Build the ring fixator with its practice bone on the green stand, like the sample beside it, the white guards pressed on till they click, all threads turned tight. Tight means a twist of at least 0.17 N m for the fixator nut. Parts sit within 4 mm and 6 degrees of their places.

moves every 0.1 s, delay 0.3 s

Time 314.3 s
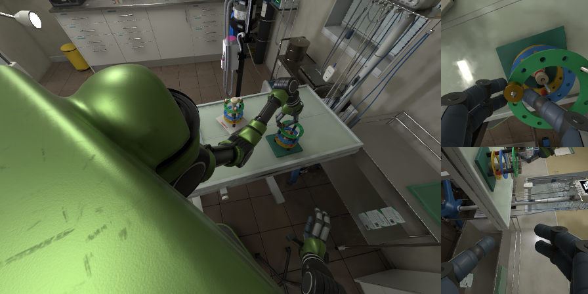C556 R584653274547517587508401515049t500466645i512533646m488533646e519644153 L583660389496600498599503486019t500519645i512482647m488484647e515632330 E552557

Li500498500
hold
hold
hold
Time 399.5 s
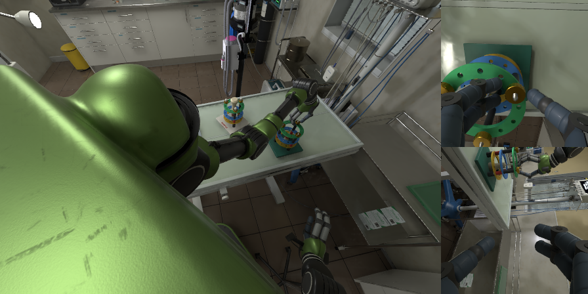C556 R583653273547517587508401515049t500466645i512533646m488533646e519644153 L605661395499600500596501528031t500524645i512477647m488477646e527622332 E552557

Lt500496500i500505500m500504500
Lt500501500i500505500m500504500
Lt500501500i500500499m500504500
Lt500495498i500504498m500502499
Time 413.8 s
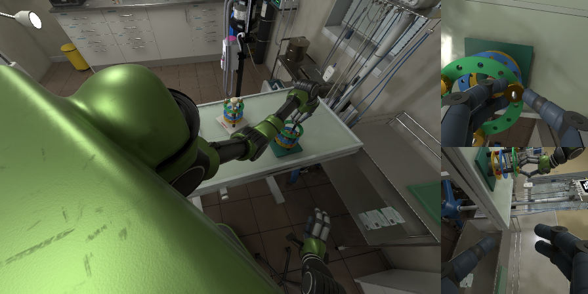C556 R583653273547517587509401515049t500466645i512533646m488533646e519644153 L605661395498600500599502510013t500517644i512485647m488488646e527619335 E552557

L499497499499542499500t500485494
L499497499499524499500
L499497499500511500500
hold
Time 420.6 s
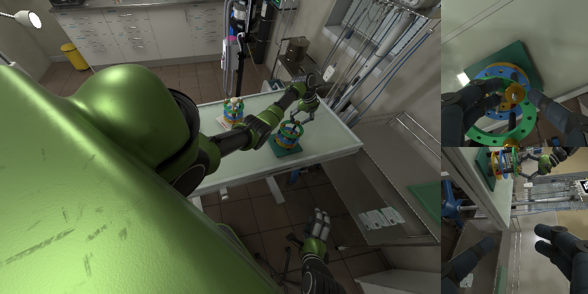C556 R583653273547517587508401515049t500466645i512533646m488533646e519644153 L605661395499600500598501479032t500525646i512476647m488476646e529613339 E552557

L501499499500475499500t500494500i500505500
Lt500494500i500505500m500505500
Lt500499499i500505500m500505500
Li500505500
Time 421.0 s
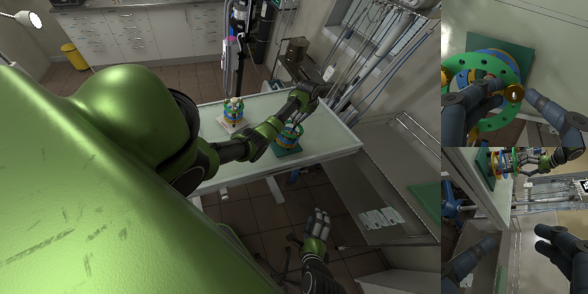C556 R583653274547517587509401515049t500466645i512533646m488533646e519644153 L605661395500600500590500544024t500520646i512479647m488479646e527622331 E552557

L498499499i500506500m500505500
Li500500499m500505500
Lt500498500i500502500m500501500
Lt500491497i500506497m500504498
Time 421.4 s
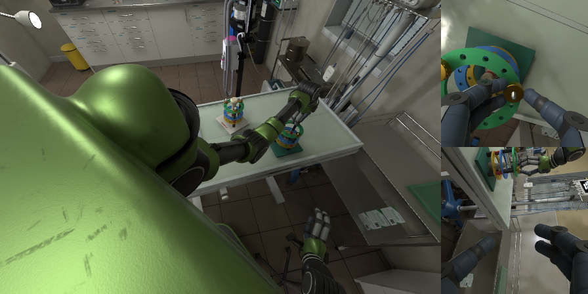C556 R583653273547517587508401515049t500466645i512533646m488533646e519644153 L605661395500600500587500549019t500520646i512484647m488484647e527623330 E552557

L499499500500507500500t500486495i500510496m500508496
L499499499500527501500
L499499499500549501500i500510497m500509497
L499498499500563500500i500511496
L499498500500567499500t500486495i500513495
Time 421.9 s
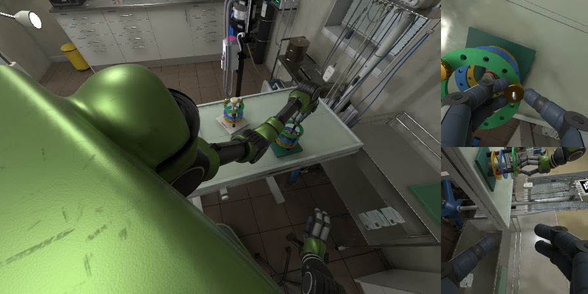C556 R583653273547517587509401515049t500466645i512533646m488533646e519644153 L605661395500600500590500544016t500518645i512485646m488486646e527622331 E552557

L499498500499565499500t500485494i500514495m500507497
L499498500499561499500t500484493i500515494
L500498500499545499500t500485494i500518493m500504498
L500498500499528499500i500520492m500502499
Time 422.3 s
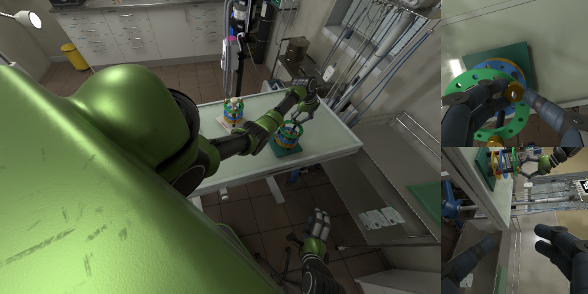C556 R583653273547517587508401515049t500466645i512533646m488533646e519644153 L605661395498600501599502484014t500518645i512485647m488489645e528616337 E552557

L500498501500513499500t500487495i500520493m500500501
hold
Li500519493m500498500
Li500522491m500498500
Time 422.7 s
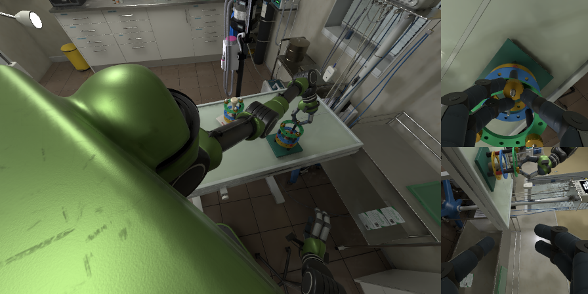C556 R584653274547517587508401515049t500466645i512533646m488533646e520644154 L605661395499600500573501431011t500515644i512482647m488494643e534599345 E552557

hold
Lt500489496i500517494
Lt500496498i500507498m500499500
Lt500501500i500499500
Lt500502500i500498500m500498500
Lt500503500i500497500m500496500
Lt500504500i500496500m500494500
Lt500507501i500494500m500483502
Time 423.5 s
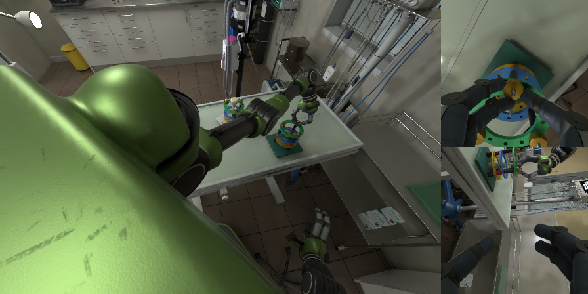C556 R584653274547517587508401515049t500466645i512533646m488533646e519644153 L605661395499600500571501429013t500517644i512480647m488494644e534600345 E552557

Lt500505501m500479503
Li500496500m500477504
Lt500502501i500500499m500488502
Lm500499501
L499498498i500502500m500504500
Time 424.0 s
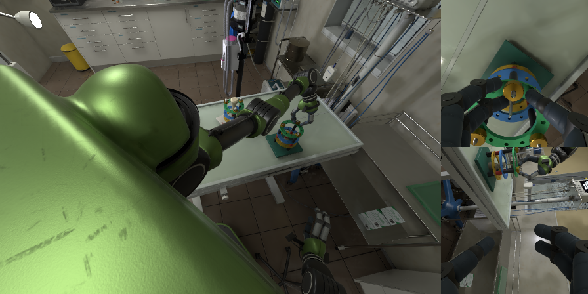C556 R584653274547517587509401515049t500466645i512533646m488533646e519644153 L605661395500600501571501429030t500524645i512475647m488479645e534599345 E552557

Li500501500m500505500
hold
L499498499
L499489499500499500500
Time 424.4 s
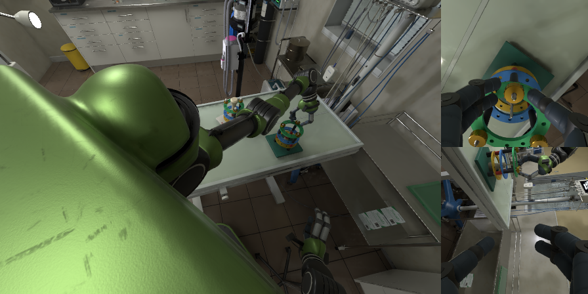C556 R583653273547517587508401515049t500466645i512533646m488533646e519644153 L605661395500600501571501429034t500525646i512475646m488473647e533599345 E552557

L498478498500497500500
L498474496500491500500
L497477492500485500500
L496483489500480500500
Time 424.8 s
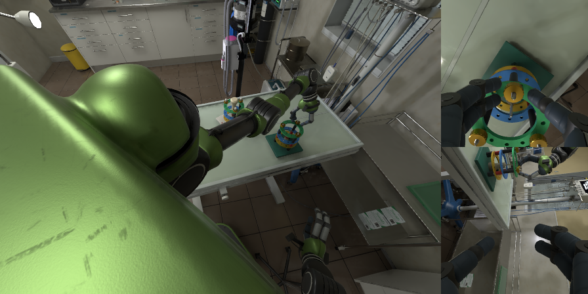C556 R583653273547517587509401515049t500466645i512533646m488533646e519644153 L605659395500600501571501429032t500525646i512476647m488476647e533600344 E552557

L496486486500478500500
L495489484500477500500
L495490483500478500500
L495492482500478500500
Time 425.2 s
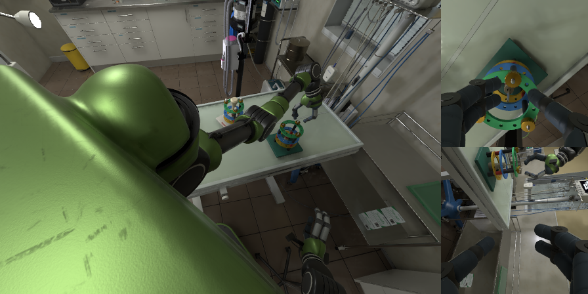C556 R583653273547517587508401515049t500466645i512533646m488533646e519644153 L605651393500600500583501444032t500525646i512476647m488476647e530610340 E552557

L495492482500478500500
L495494482500478500500
L495495482500478500500
L495498481500478499500
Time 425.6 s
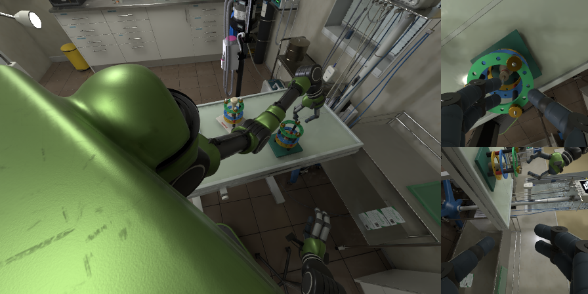C556 R583653273547517587508401515049t500466645i512533646m488533646e519644153 L603648387500600500595501468032t500525646i512476647m488476647e527619334 E552557

L495499481500478500500
L494502482500478500500
L494504483500478500500
L495509484501478500500
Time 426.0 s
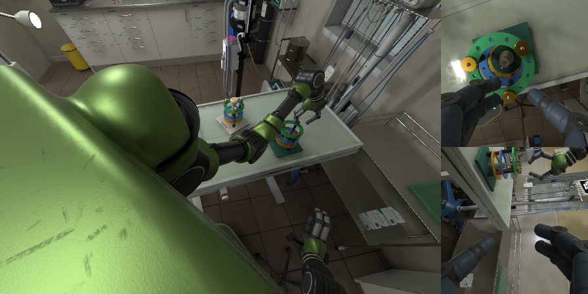C556 R583653273547517587508401515049t500466645i512533646m488533646e519644153 L602647381500600500600500495032t500525646i512476647m488476647e525626328 E552557

L496512487501478500500
L497516491500479500500
L498519495500481500500
L499523497500487500500
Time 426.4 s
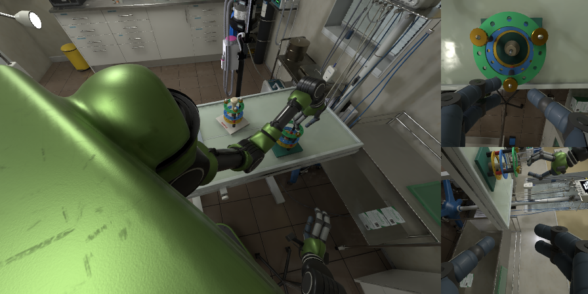C556 R583653274547517587509401515049t500466645i512533646m488533646e519644153 L600648376500600500598500519032t500525646i512476647m488476647e523631323 E552557

L499526498
L499519499
hold
hold
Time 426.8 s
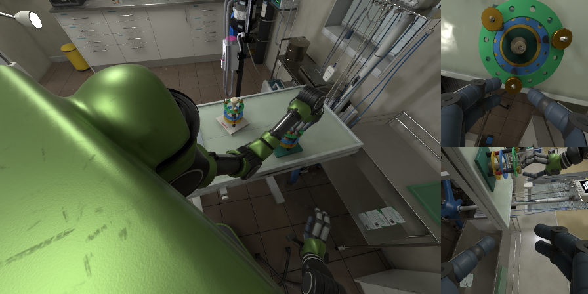C556 R583653274547517587509401515049t500466645i512533646m488533646e519644153 L599655374500600500591500541032t500525646i512476647m488476647e521635318 E552557

hold
Lt500496500i500503500m500504500
Lt500494500i500505500m500505500
Lm500505500
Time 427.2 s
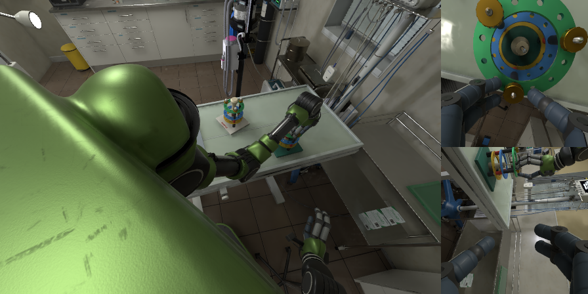C556 R583653274547517587508401515049t500466645i512533646m488533646e519644153 L599660374500600500591500542032t500525646i512476647m488476647e520636317 E552557

Lt500494500i500505500m500505500
Lt500494500i500505500m500505500
L499499499500504500500t500494500i500505500m500505500
L499499499500521500500t500500499i500505500m500506500
L499499499500541500500t500497498i500501499m500502499
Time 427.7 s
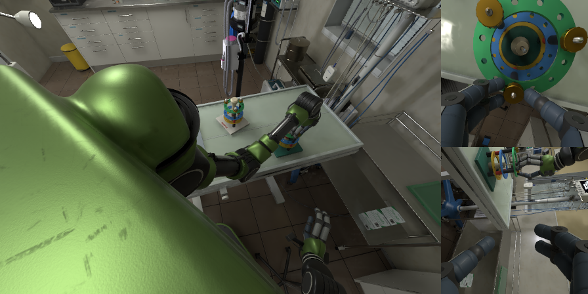C556 R583653274547517587509401515049t500466645i512533646m488533646e519644153 L599660374500600500591500542020t500519646i512481647m488482647e520636317 E552557

L499500500500555500500t500493497i500503498m500503498
L499499500499560500500t500488496i500504498m500504498
L499499500499562500500i500505498m500506498
L499498500499562500500
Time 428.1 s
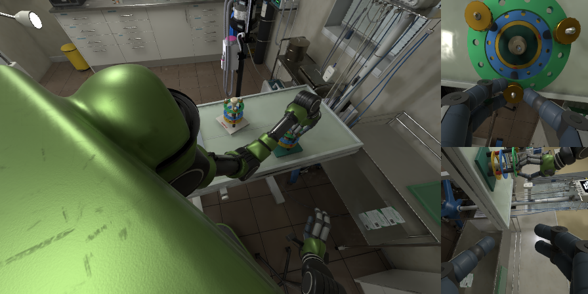C556 R583653274547517587509401515049t500466645i512533646m488533646e519644153 L599660374499600500598501522017t500519646i512484647m488485647e520636319 E552557

L499498500499562499500
L499498500499559499500t500493498i500505499m500505498
L499498500499544499500t500498499i500502499m500502499
L499498500500526500500t500501500i500499500m500499500
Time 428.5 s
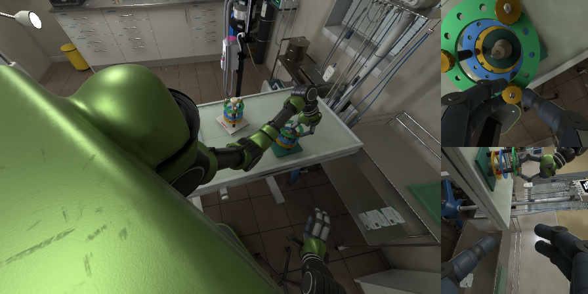C556 R583653274547517587509401515049t500466645i512533646m488533646e519644153 L599660374499600501587501450015t500516645i512483646m488484647e523629326 E552557

L499498500500511500500t500502500i500498500m500498500
L499498500500501500500t500503500i500496500m500496500
L499499500500480500500t500504500i500495500m500495500
L499500499500459501500t500507500i500495500m500493500
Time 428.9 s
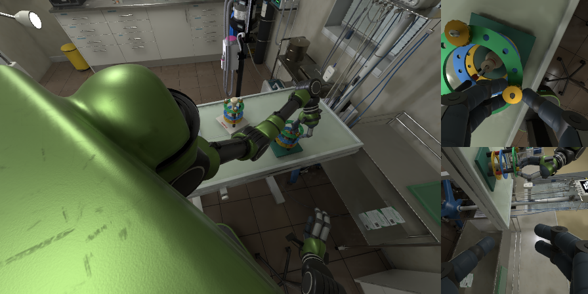C556 R583653273547517587508401515049t500466645i512533646m488533646e519644153 L599660374500600500546500411017t500517646i512483646m488483647e528620332 E552557

L499500499500444501500m500495500
L499499498500440500500m500497500
L499499499501439499500t500501500i500499500
L499499499501439499500t500495500i500504500m500505500
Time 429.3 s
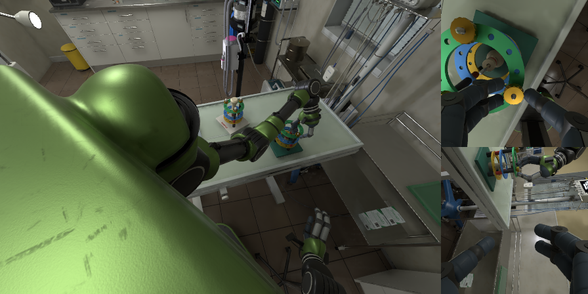C556 R583653273547517587509401515049t500466645i512533646m488533646e519644153 L599660374500600500561500421026t500521646i512478646m488478647e526623330 E552557

L500499499501438499500
L500499498500441499500t500494500m500505500
L500499499500456499500t500494500i500504500m500506500
L500499499500474500500t500494500i500504500m500505500
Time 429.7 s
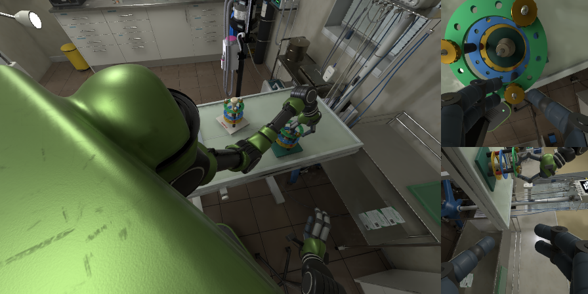C556 R583653273547517587508401515049t500466645i512533646m488533646e519644153 L599660374499600500599501483031t500524646i512477646m488476647e521633323 E552557

Lt500500499i500504501m500506500
L499500499501500500500i500504500m500501499
L499500499500520500500t500495498i500501499m500503498
L499500499500541500500t500490497i500503498m500504498
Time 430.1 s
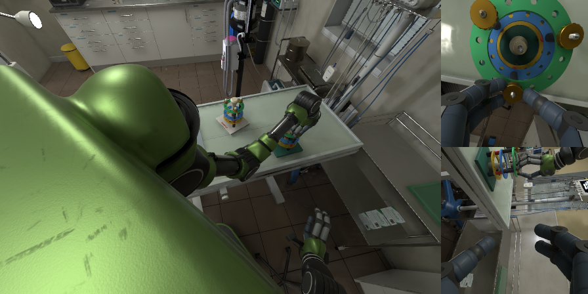C556 R583653274547517587509401515049t500466645i512533646m488533646e519644153 L599660374500600500592500539019t500518646i512482646m488482647e520636318 E552557

L499499500500556500500t500488497i500504498m500505499
L499499500500561500500i500506498m500506499
L499499500500562500500m500506498
L498499500499562500500i500507498m500507498
